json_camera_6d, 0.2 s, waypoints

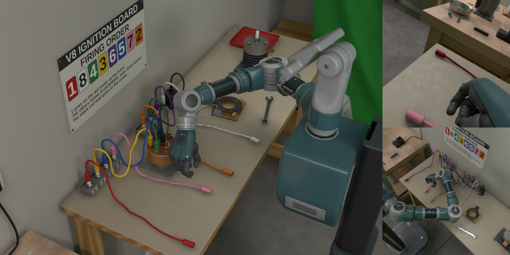R 9 139 1628, 24 81 53, -37 59 -72, 12, tips 17 27 106, 17 66 107, 7 43 74, -10 40 66, -22 39 59. Base. Camera 1209, 0 -77 -64
{"arm": {"position": [0.009, 0.139, 1.628], "rotation": [0.897, 0.023, -0.442, -0.370, 0.586, -0.721], "gripper": 0.012, "thumb": [0.017, 0.027, 0.106], "index": [0.017, 0.066, 0.107], "middle": [0.007, 0.043, 0.074], "ring": [-0.010, 0.040, 0.066], "little": [-0.022, 0.039, 0.059]}, "base": [0.000, 0.000, 0.000]}

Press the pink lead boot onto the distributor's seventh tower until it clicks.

{"arm": {"position": [0.016, 0.165, 1.632], "rotation": [0.864, -0.035, -0.503, -0.387, 0.592, -0.707], "gripper": 0.013, "thumb": [0.018, 0.027, 0.106], "index": [0.017, 0.066, 0.107], "middle": [0.007, 0.043, 0.074], "ring": [-0.010, 0.040, 0.066], "little": [-0.021, 0.039, 0.060]}, "base": [0.000, 0.000, 0.000]}
